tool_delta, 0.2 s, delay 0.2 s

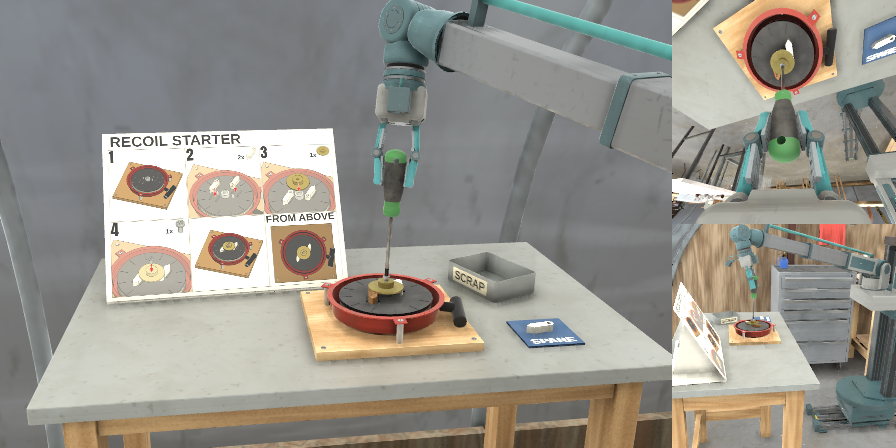R 90 238 1027, -9 96 -26, 98 3 -22, 32. Camera 1341, 0 29 96, 100 -1 0

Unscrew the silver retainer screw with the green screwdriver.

R498504504495503478491
